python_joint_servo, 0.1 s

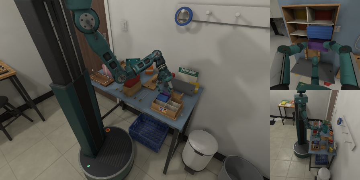R joints -40 16 98 -50 -98 -102, 474 188 118, 23 -2 -97, -63 76 -17, 51, tips 0 -33 153, 30 17 153, -29 17 153. Torso joints 740. Base. Camera 474 -566 680, -23 76 -61, 96 28 -2
arm.servo_j([-0.693, 0.286, 1.703, -0.872, -1.711, -1.786])
arm.gripper.move(0.051)
arm.move_thumb(0.000, -0.033, 0.153)
arm.move_index(0.030, 0.017, 0.153)
arm.move_middle(-0.029, 0.017, 0.153)
torso.move(0.740)
base.move(0.000, 0.000, 0.000)

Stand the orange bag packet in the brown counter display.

arm.servo_j([-0.648, 0.271, 1.847, -0.801, -1.644, -1.756])
arm.gripper.move(0.054)
arm.move_thumb(0.000, -0.035, 0.153)
arm.move_index(0.032, 0.018, 0.153)
arm.move_middle(-0.031, 0.018, 0.153)
